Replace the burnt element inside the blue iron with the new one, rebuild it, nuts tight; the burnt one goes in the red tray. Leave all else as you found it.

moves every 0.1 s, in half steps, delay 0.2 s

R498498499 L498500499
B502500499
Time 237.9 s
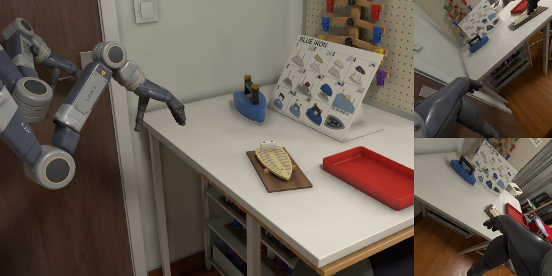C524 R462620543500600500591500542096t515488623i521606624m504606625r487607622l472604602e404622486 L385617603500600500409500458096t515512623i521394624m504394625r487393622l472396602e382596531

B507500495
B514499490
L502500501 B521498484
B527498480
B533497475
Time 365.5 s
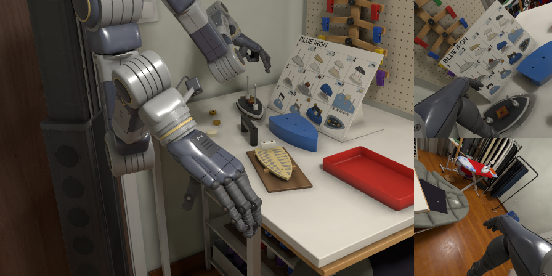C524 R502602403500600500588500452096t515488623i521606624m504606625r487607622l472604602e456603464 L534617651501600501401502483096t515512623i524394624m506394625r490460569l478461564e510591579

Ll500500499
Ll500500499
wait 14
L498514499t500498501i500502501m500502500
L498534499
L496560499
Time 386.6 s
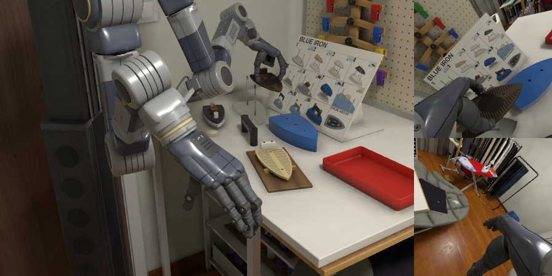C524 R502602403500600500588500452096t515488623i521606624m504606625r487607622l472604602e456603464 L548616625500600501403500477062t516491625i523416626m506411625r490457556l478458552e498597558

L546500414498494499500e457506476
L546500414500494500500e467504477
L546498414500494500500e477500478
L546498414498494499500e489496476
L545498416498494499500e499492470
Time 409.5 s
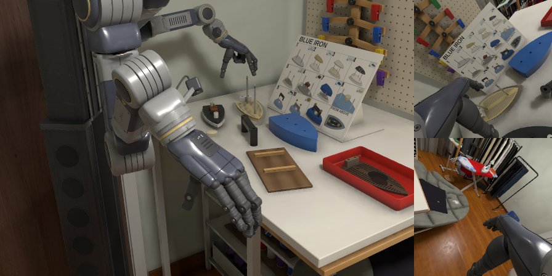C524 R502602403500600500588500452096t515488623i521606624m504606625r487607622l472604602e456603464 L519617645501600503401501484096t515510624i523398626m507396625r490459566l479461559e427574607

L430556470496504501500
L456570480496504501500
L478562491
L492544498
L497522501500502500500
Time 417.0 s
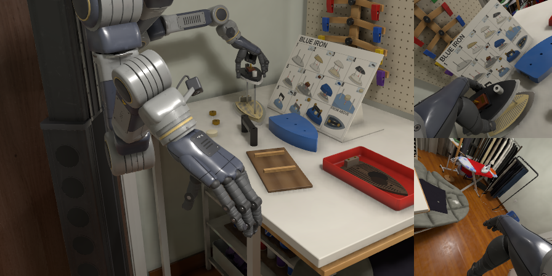C524 R502602403500600500588500452096t515488623i521606624m504606625r487607622l472604602e456603464 L533620652500600501401500485075t515495625i523406627m506405625r490458556l478459551e437573616

L497504495
L497502497
L497502497
hold
hold
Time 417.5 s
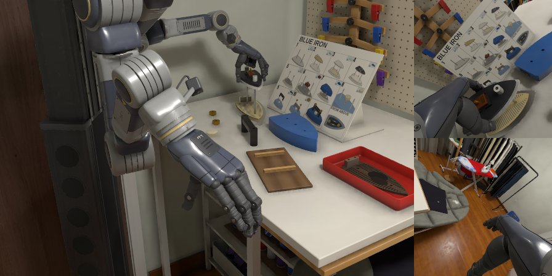C524 R502602403500600500588500452096t515488623i521606624m504606625r487607622l472604602e456603464 L533623651500600505401500483075t515495625i523406627m506405625r490458556l478459551e437576614

hold
L497500497
L497506497
L499508497
L499506497
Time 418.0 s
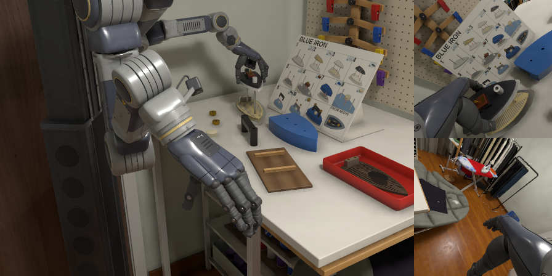C524 R502602403500600500588500452096t515488623i521606624m504606625r487607622l472604602e456603464 L533625651499600505401500483075t515495625i523406627m506405625r490458556l478459551e437576613

L499500497
hold
hold
L497500497
L497508497
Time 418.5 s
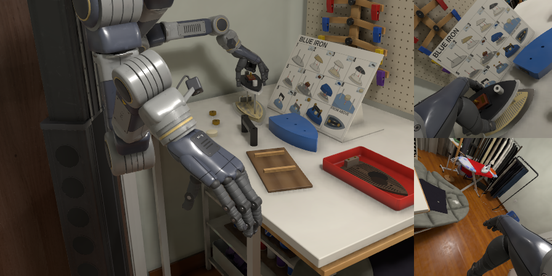C524 R502602403500600500588500452096t515488623i521606624m504606625r487607622l472604602e456603464 L533627651500600505401500483075t515495625i523406627m506405625r490458556l478459551e437577613

L497512497
L499512497
L499510497
L497506497
L497500497
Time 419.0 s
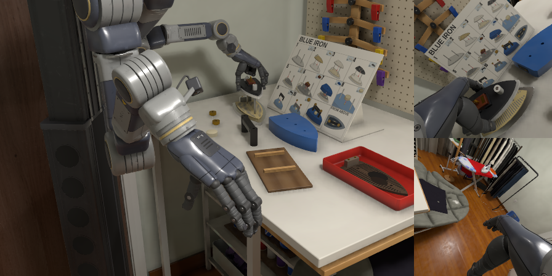C524 R502602403500600500588500452096t515488623i521606624m504606625r487607622l472604602e456603464 L533631651500600505401500483075t515495625i523406627m506405625r490458556l478459551e438578612

hold
hold
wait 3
L499492497
hold
hold
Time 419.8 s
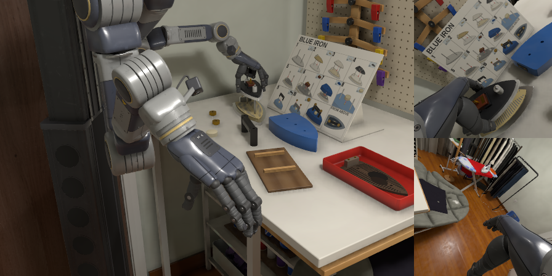C524 R502602403500600500588500452096t515488623i521606624m504606625r487607622l472604602e456603464 L533633651499600505401500483075t515495625i523406627m506405625r490458556l478459551e438579611

L499502497
L497514497
L497526497
L497534497
L499536497
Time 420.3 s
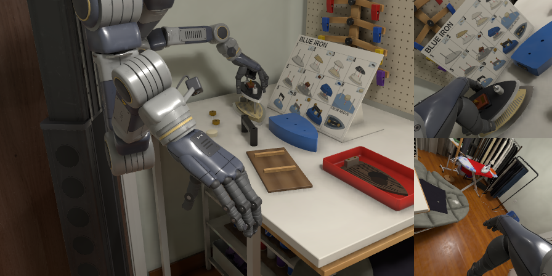C524 R502602403500600500588500452096t515488623i521606624m504606625r487607622l472604602e456603464 L533635651500600505401500483075t515495625i523406627m506405625r490458556l478459551e438579611

L499534497
L499528496t504451488r499499500
L497520497
L497512497
L499506497
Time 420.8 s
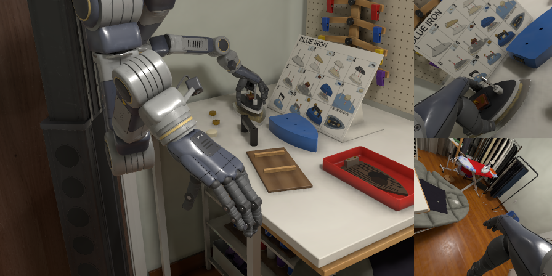C524 R502602403500600500588500452096t515488623i521606624m504606625r487607622l472604602e456603464 L533646651499600505401500483075t515495625i523406627m506405625r490458556l478459551e440582609

L499504497
L497504497
hold
hold
L499500497500498500500t501474498i499510501m500516499
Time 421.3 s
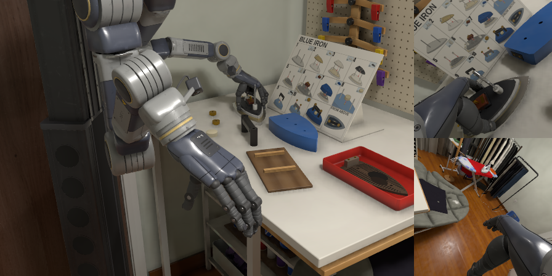C524 R502602403500600500588500452096t515488623i521606624m504606625r487607622l472604602e456603464 L533650651500600505401501483075t515496625i523406627m506405625r489457556l478458551e441583608

Lt500501500i500501500m500501500
Lt500501500i500498500m500499500
Lt501502500i500497500m500497500
Lt501502500i500497500m500497500
Lt501508499i500496499m500492500r500501502l500501502
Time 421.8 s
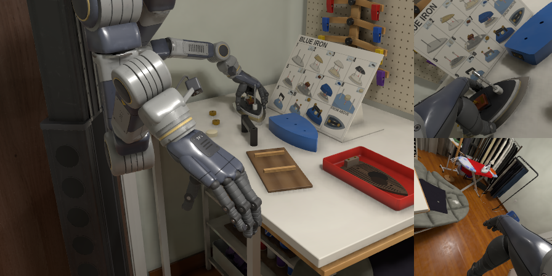C524 R502602403500600500588500452096t515488623i521606624m504606625r487607622l472604602e456603464 L533650651500600505402501482080t515498624i523404627m506403625r489457556l478458551e441584608

Lt500515498i500495499m500492500r500500504l500501504
L498494499t500512499i500494498r500501504l500501503
L498480499t500505500m500499500r501503504l501502503
L497460501i500496499m500502500r501502504l501502503
L497432501i500496499l501501504
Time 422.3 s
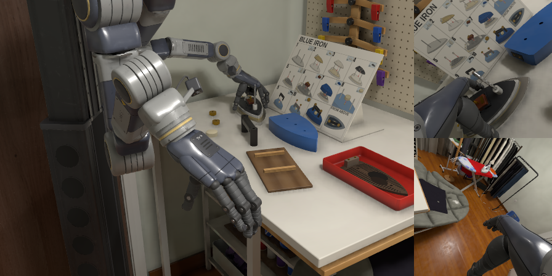C524 R502602403500600500588500452096t515488623i521606624m504606625r487607622l472604602e456603464 L533649650500600505402501482096t515512623i523399626m506394625r490458560l478460555e441583608

L498410499r500500502
L498398499i501500500r500500502
L500396494i500501500l500500501
L514418467501500498500r500500502
L532448439499498496500
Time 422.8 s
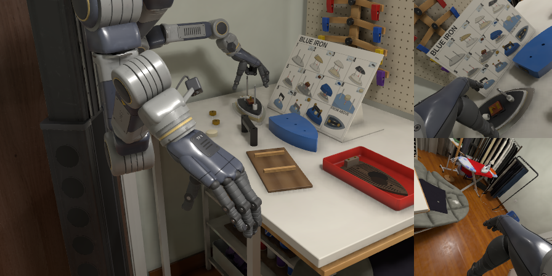C524 R501602403500600500588500452096t515488623i521606624m504606625r487607622l472604602e456603464 L533627651500600505402501482096t516511624i524396625m506396625r491460564l479461559e437578612

L542474419500494494500
L548492406500492492500
L549498402500494492500t500499500
L549498402500494492500
L549500402500494492500
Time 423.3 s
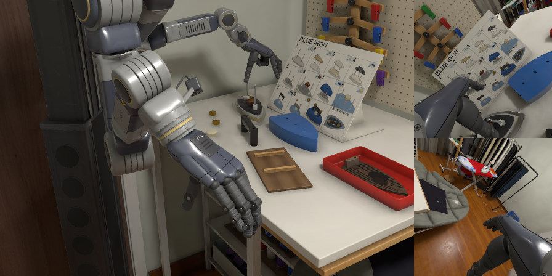C524 R502602403500600500588500452096t515488623i521606624m504606625r487607622l472604602e456603464 L543617631505600505403506478096t515510624i523401626m506396625r491460566l478461559e439580611

L547500404500492492500
L547500404500492492500
L548502406500494492500
L547514408501494490500
L544530413501494490500
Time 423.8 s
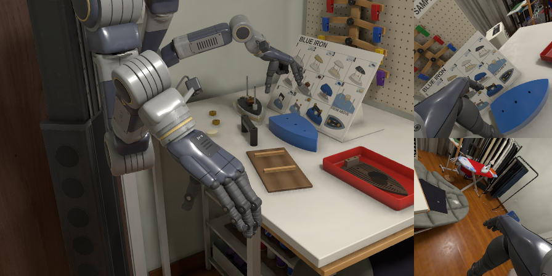C524 R502602403500600500588500452096t515488623i521606624m504606625r487607622l472604602e456603464 L557617604512599506405514471096t515509624i523401626m506396625r491460566l478461559e450593598

L532552432500494492500
L520568456500494492500e499504489
L508560480e494498506
L499542496501498496500e493496508
L497522501e494498505
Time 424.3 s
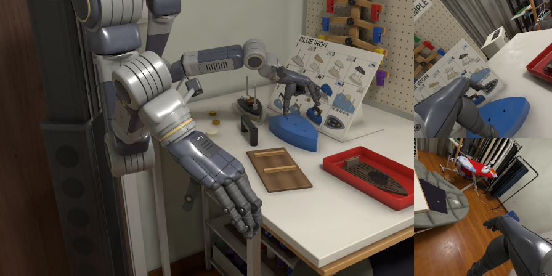C524 R502602402500600500588500452096t515488623i521606624m504606625r487607622l472604602e456603464 L567630585519598508408521466096t515509624i523401626m506396625r491460566l479461559e456599586

Le499500502
hold
hold
hold
hold
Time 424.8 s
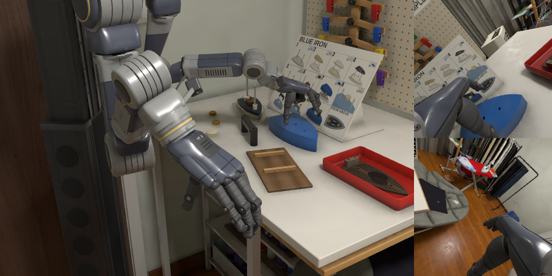C524 R502602402500600500588500452096t515488623i521606624m504606625r487607622l472604602e456603463 L567634585521597509409522466096t515509624i523401626m506396625r491460566l478461559e456598587

L497500503
hold
L499500504
L499500502
hold
hold
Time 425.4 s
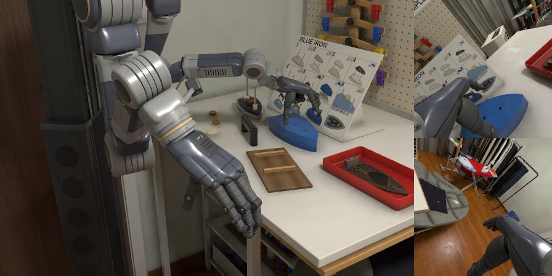C524 R502602403500600500588500452096t515488623i521606624m504606625r487607622l472604602e456603463 L567634586521597508409522465096t515509624i523401626m506396625r491460566l478461559e455598588

Lt500501500i500495498m500507500
Li497495498m499526495
Lt500502500i494494498m499550476
Lt500502500i493494498m500552454
Lm500533459
Lm501511476
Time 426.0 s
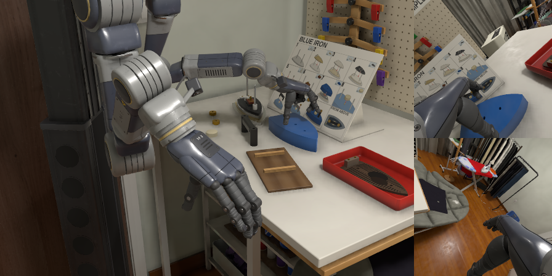C524 R502602403500600500588500452096t515488623i521606624m504606625r487607622l472604602e456603463 L567634586521597508409522466079t515511623i519398625m506435613r491460566l478461559e455598587

Lm501502490
Lm500501494
hold
Lm500500498
hold
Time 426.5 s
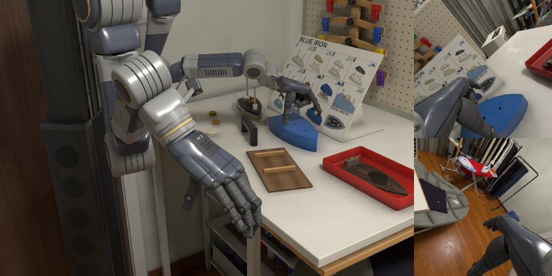C524 R502602403500600500588500452096t515488623i521606624m504606625r487607622l472604602e456603463 L567634586521597508409522466071t515512623i515395624m506457575r491460566l478461559e455598587

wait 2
L498496499t500498501i500502501
L498482499t500486501i500514501
L497464501t500484501i500516501
L494438505t500487501i500514501
L491424514i500512500e512504489
L476442545511504505500i500513500e497494516
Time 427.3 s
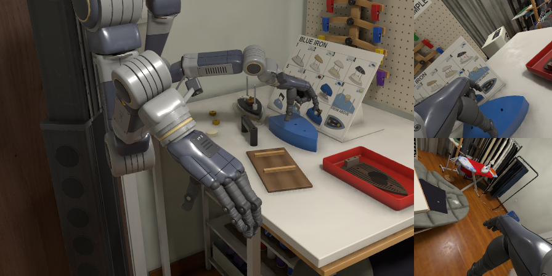C524 R502602403500600500588500452096t515488623i521606624m504606625r487607622l472604602e456603463 L567630586521597508409522466056t515503624i515407625m506456574r491460566l478461559e456599587

L462472574522510509500t500500498e476478549
L456490589526514510500t500494499i500512500e460466567
L453498592526514510500t500491499i500507500e454458567
L453500592526512510500t500490500e451454562
L453500590526514510500t500489500i500504500
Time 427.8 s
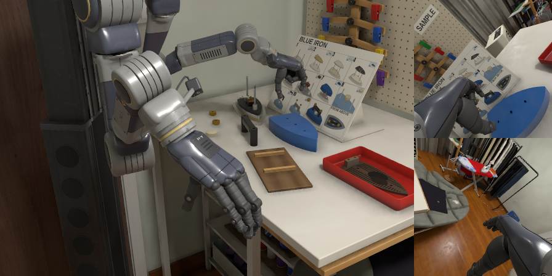C524 R502602402500600500588500452096t515488623i521606624m504606625r487607622l472604602e456603464 L560618600516597520406521475039t515495625i516424625m506456574r491460566l479461559e452595595

L454500588526514512500t499489500i499503500
L454500588526512510500t500490500
L453502590528512511500t500490498i501512497m500500499r500500499l500500499
L451502590528514511500t500498500i500501500m500500501r499500500l501500500
L454500588526514510500t500492498i501508498m500500499e461444524
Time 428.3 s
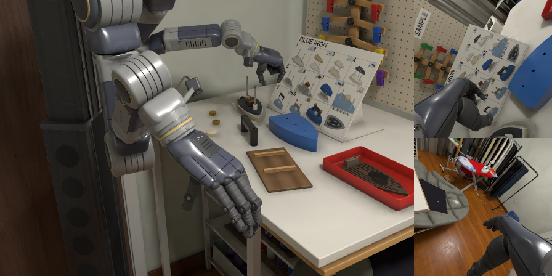C524 R502602403500600500588500452096t515488623i521606624m504606625r487607622l472604602e456603463 L547618627511590542402515492020t515479624i515430625m506456574r491460566l478461559e438580610

L454502588526514510500t500501501i499494501m500500501r500500501l500500501e466466502
L455502584524512510500e471490485
L460504575522510509500e478500483
L470506556517508507500e488502486
L481506534511506504500
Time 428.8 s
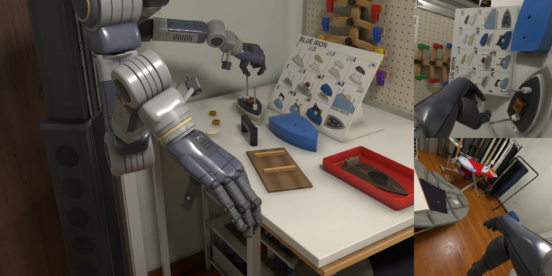C524 R501602403500600500588500452096t515488623i521606624m504606625r487607622l472604602e456603464 L535619652509578562400505507014t515474624i515433625m506457574r490460566l479461560e428569613

L491502516506502502500
L497500503
hold
hold
hold
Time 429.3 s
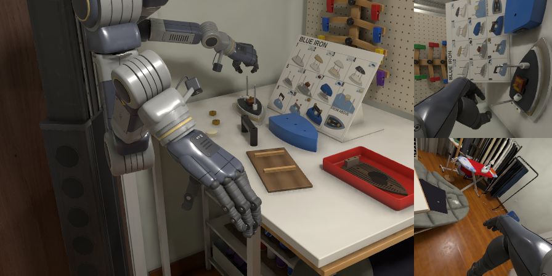C524 R501602403500600500588500452096t515488623i521606624m504606625r487607622l472604602e456603464 L530620661508572569401500512016t515475625i515431625m506457574r490460566l478461560e426569611

hold
hold
L499498497
hold
L501500498
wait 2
L497506497496494501500
L497516495489490503500
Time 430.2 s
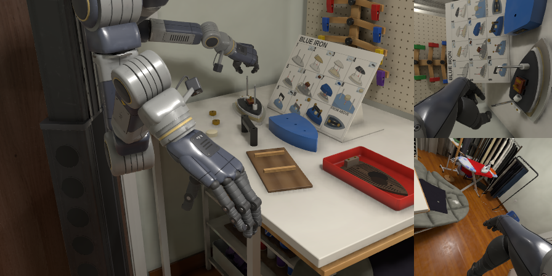C524 R501602403500600500588500452096t515488623i521606624m504606625r487607622l472604602e456603464 L530620661508572569401500512016t515475625i515431625m506457574r490460566l478461560e426569611

L499528497
L498538499497498501500
L498542499
L498542499
L498542499
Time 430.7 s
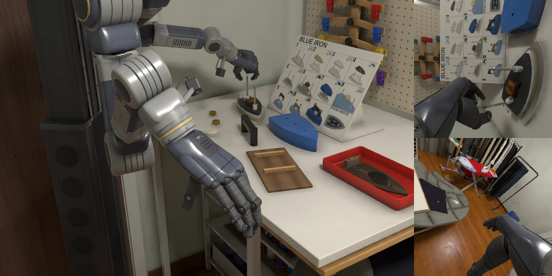C524 R502602403500600500588500452096t515488623i521606624m504606625r487607622l472604602e456603464 L530627660504576565400499507016t515475625i515431625m506457574r490460566l478461560e429572610

L498542499
L499542497
L499540497
L498532499
L498522499
